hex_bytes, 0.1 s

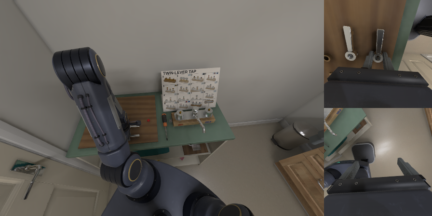R 470 296 100, 0 100 0, 90 0 -43, 110. L -216 701 317, 0 100 0, 10 0 -100, 26. Base. Head 25 52. Camera 1583, 0 78 62, 100 0 0

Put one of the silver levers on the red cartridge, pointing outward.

8077FC8018008008000008087F87A47FE8007F2FFF800800800800800
